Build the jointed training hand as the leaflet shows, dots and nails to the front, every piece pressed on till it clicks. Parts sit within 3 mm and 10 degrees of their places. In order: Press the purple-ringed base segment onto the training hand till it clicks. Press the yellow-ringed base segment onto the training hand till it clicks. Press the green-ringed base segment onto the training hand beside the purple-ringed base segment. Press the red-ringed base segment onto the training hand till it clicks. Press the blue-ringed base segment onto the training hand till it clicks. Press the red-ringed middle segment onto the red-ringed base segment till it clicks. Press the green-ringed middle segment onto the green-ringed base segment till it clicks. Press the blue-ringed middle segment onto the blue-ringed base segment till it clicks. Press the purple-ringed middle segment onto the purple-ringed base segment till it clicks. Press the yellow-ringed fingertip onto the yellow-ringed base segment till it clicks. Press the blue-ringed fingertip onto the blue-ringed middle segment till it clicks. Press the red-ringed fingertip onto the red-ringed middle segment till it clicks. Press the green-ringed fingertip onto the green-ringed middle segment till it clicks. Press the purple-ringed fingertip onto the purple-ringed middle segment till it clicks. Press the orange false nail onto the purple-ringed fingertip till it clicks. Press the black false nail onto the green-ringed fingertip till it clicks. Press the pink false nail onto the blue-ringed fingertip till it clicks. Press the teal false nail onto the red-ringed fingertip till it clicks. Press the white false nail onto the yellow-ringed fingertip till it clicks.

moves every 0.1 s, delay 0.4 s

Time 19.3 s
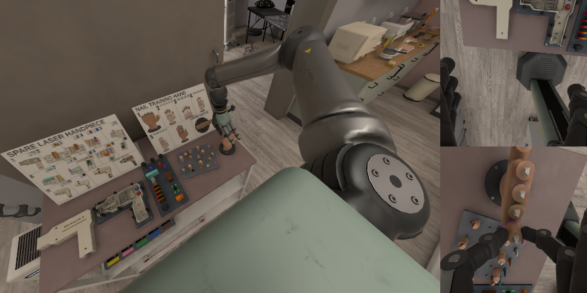C553 R503648380510599491575487436012t500485643i523586642m500515645r477586642e552539354 L376590259501600500582499557126t500576645i523426647m500426647r477426647e384493188 E465553

Ri500499501r500499501
Ri500501500r500501500
hold
R501498499m500500501
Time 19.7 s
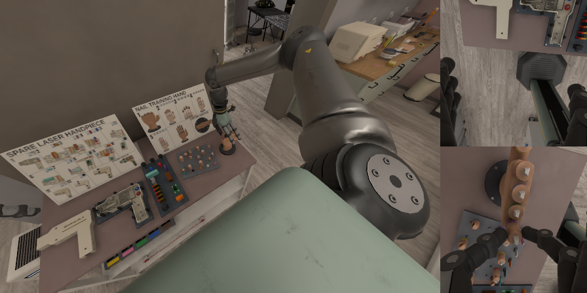C554 R503648380510599491575487436016t500483644i523587641m500516645r477587641e552539354 L376589259501600500582499557126t500576645i523426647m500426647r477426647e384493188 E465553

R501493498
R499487497500501500500
R492485492500507500500t500501499m500499500
R483489485500515500500
R474503479499526499500t500499500i500507495m500501500r500507495
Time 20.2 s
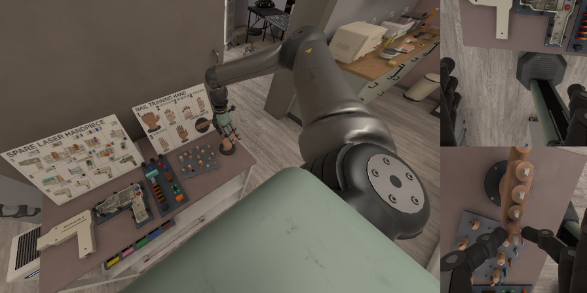C554 R504648380510599491575487436017t500483644i523586642m500517645r477586642e552539354 L376589259501600500582500557126t500576645i523426647m500426647r477426647e384493188 E465553

R469518475498535499500t500496501i500509494m500503500r500509494
R469525475498540499500t500493502i500513490m500505501r500513490
R470526475499542500500m500505501e488524502
R471527475499542500500i500507495r500507495
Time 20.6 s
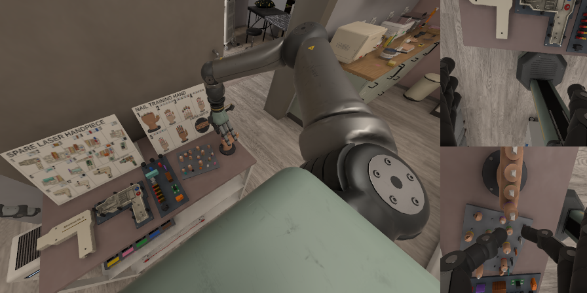C554 R498643376509599490563487424015t500483643i523586642m500516646r477586642e552537354 L376589259501600500582500557126t500576645i523426647m500426647r477426647e384493188 E465553

R473525476499537501500
R477521479499529501500i500504497r500504497
R481517483499521501500i500505495r500505495
R486512488499512501500
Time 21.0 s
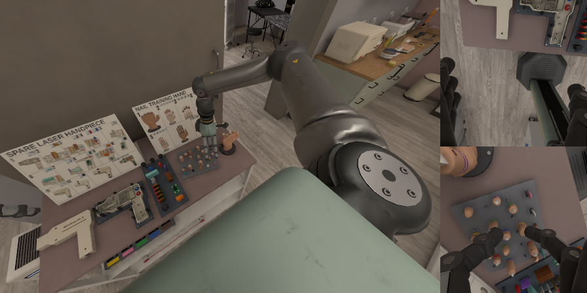C554 R484654364502599484508484402026t500478645i523595636m500521647r477595636e546547355 L376589259501600500582499557126t500576645i523426647m500426647r477426647e385493188 E465553

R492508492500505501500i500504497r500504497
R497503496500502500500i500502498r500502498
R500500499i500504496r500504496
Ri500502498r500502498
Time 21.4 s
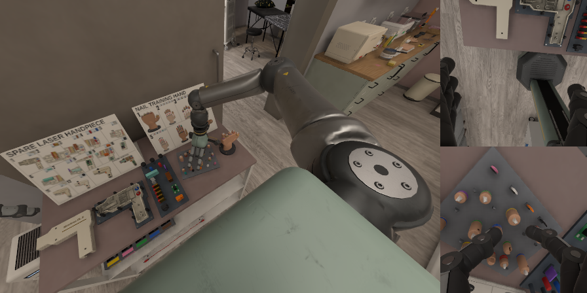C554 R474663356495598483469482407028t500477645i523599632m500522647r477599632e542556355 L376589259501600500582499557126t500576645i523426647m500426647r477426647e384493188 E465553

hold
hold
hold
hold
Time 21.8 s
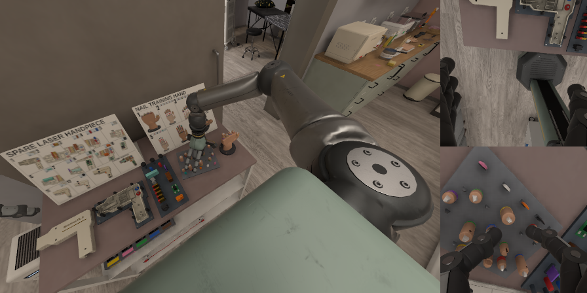C554 R472665355494598483466482408028t500477645i523602630m500522647r477602630e541558355 L376589259501600500582499557126t500576645i523426647m500426647r477426647e385493188 E465553

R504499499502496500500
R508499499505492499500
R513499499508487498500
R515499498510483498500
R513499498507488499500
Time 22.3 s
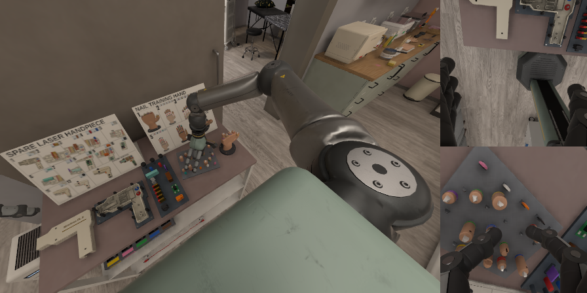C554 R472665355494598483467482408028t500477645i523603629m500522647r477603629e541558355 L376589259501600500582499557126t500576645i523426647m500426647r477426647e385493188 E465553

R509499499503495500500
R505499500501499500500
hold
hold
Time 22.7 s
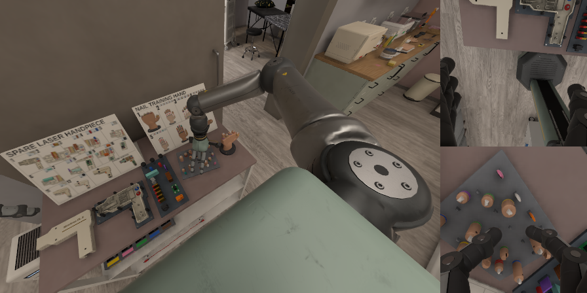C554 R477665355499600493484493402028t500477645i523603629m500522647r477603629e542556355 L376589259501600500582499557126t500576645i523426647m500426647r477426647e385493188 E465553

hold
R501505498e494499500
R501511498e492504500
R500515499
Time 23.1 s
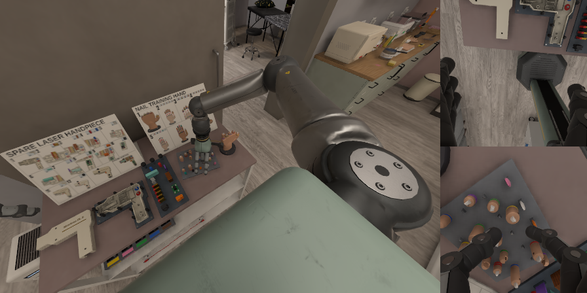C554 R479665355499600496489496401028t500477645i523603629m500522647r477603629e544555355 L376589259501600500582499557126t500576645i523426647m500426647r477426647e384493188 E465553

R501518500
R500517500
R501514499
R501510499
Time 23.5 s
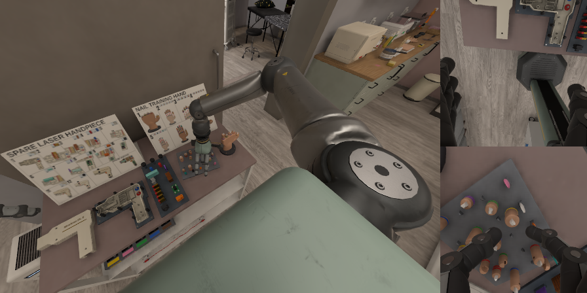C553 R479668355499600496489495401028t500477645i523603629m500522647r477603629e543556355 L376590259501600500582499557126t500576645i523426647m500426647r477426647e384493188 E465553

R501506499
R500502499
hold
R501500500
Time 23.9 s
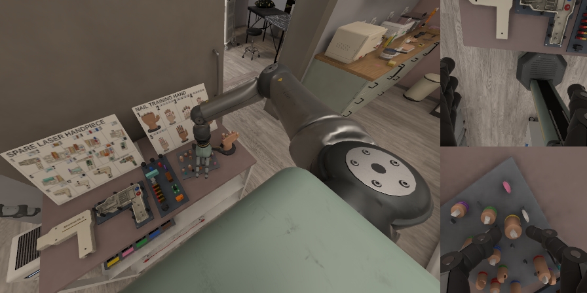C554 R479675355499600495489495401028t500477645i523603629m500522647r477603629e541560355 L376589259501600500582499557126t500576645i523426647m500426647r477426647e384493188 E465553

Rt500502500m500498500
R501499499t500505500m500495500
Rt500505500m500495500
Rt500505500m500495500
Rt500505500m500495500
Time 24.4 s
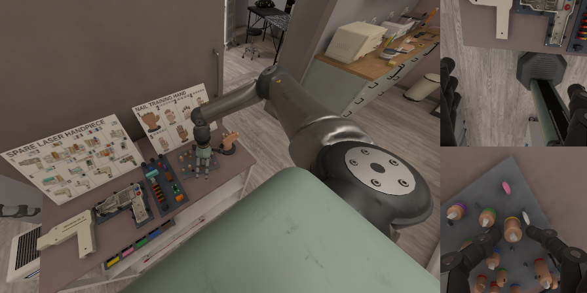C554 R479677355499600496489496401028t500477645i523603629m500522647r477603629e541562355 L376589259501600500582499557126t500576645i523426647m500426647r477426647e384493188 E465553

Rt500502499i500499501m500496498r500499501
Rt500505498i500496503m500491497r500496503
Rt500508496i500494505m500487494r500494505
R501499500i500494505m500487495r500494505
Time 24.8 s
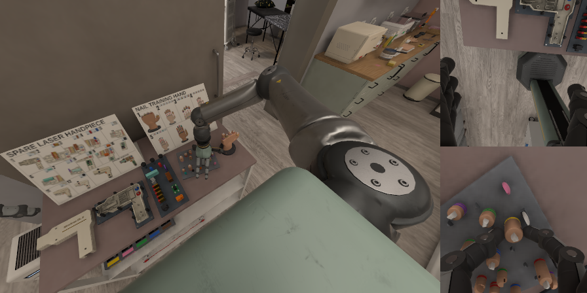C554 R479677355499600496489496401020t500481645i523603629m500518647r477603629e541562355 L376589259501600500582499557126t500576645i523426647m500426647r477426647e384493188 E465553

R501493499t500509497i500494505m500487495r500494505
R501485499i500494505r500494505
R501474500i500493505r500493505
R501464500i500493504r500493504
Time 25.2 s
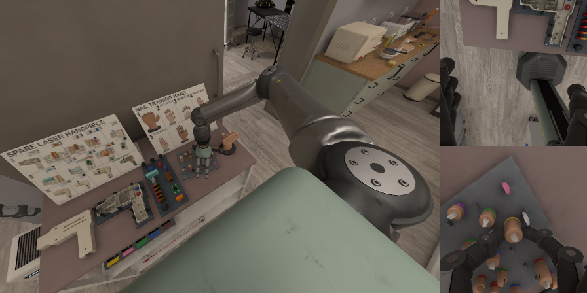C554 R479677355499600496489495401017t500482645i523598632m500517646r477598632e541562355 L376589259501600500582499557126t500576645i523426647m500426647r477426647e384493188 E465553

R502455500500499499500i500493504r500493504
R504450502500498499500i500493504r500493504e509471501
R509450506500498500500i500493504r500493504e514470499
R514454510500497500500i500493504r500493504
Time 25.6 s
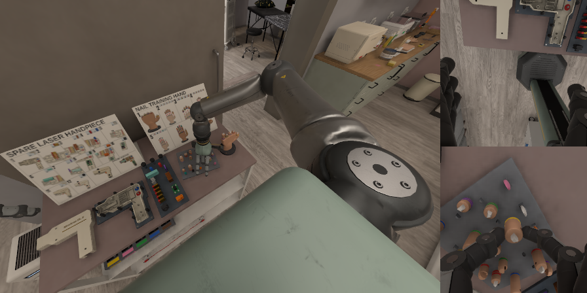C554 R479668355499600496489496401017t500482645i523591638m500516646r477591638e543558355 L376589259501600500582499557126t500576645i523426647m500426647r477426647e384493188 E465553

R521460517500497500500
R528468524499496500500e523478495
R535480528499496499500e523479494
R538487532500496499500e525487494
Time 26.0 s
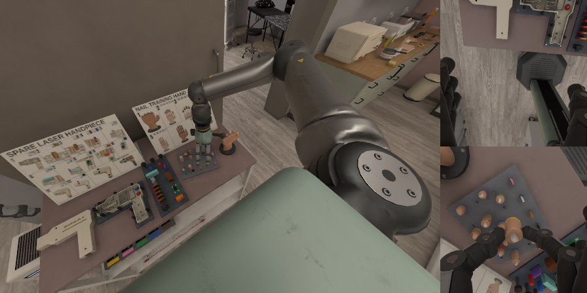C554 R482647357499600496491496400017t500482645i523583643m500516646r477583643e548546355 L376589259501600500582499557126t500576645i523426647m500426647r477426647e385493188 E465553

R539492533500496500500
R538494532500496500500
R539494532501497499500
R539495532501497500500
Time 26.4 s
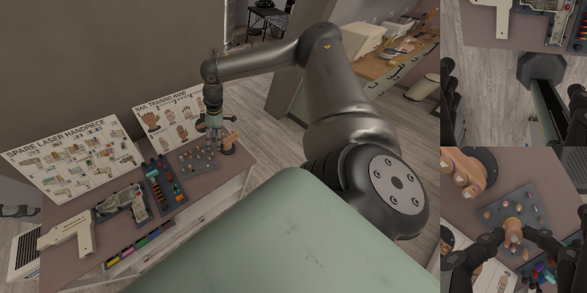C554 R495636368500600496497496400017t500482645i523579645m500516646r477579645e559537353 L376589259501600500582499557126t500576645i523426647m500426647r477426647e384493188 E465553

R537502530500497500500
R534511528500497499500
R523519519501498499500
R514524511501498500500
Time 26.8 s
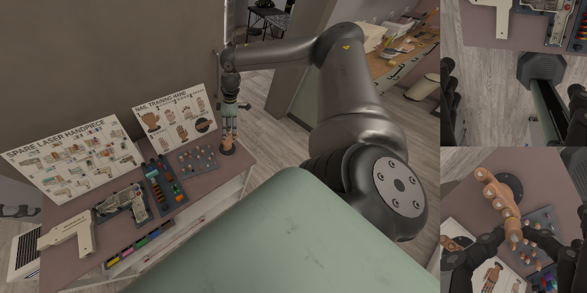C554 R511633382500600496503496400017t500482645i523579645m500516646r477579645e570537350 L376589259501600500582499557126t500576645i523426647m500426647r477426647e384493188 E465553

R506519504
R502513500
R500505499
hold
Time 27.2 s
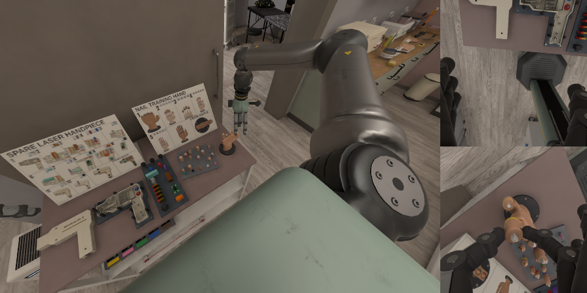C554 R523639393500600495507495400017t500482645i523579645m500516646r477579645e574540349 L376589259501600500582500557126t500576645i523426647m500426647r477426647e384493188 E465553

R500499499
hold
hold
hold
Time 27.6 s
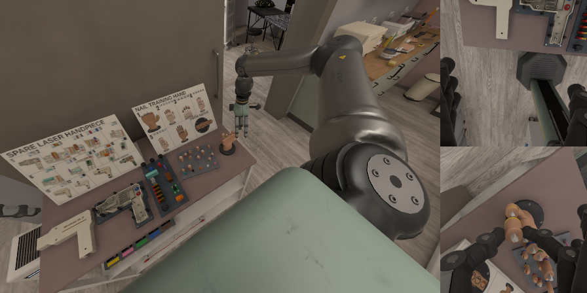C554 R525644394500600496508496400017t500482645i523579645m500516646r477579645e573542350 L376589259501600500582500557126t500576645i523426647m500426647r477426647e384493188 E465553

R500499498
R499498498
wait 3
R501505499
R501511499499500500500
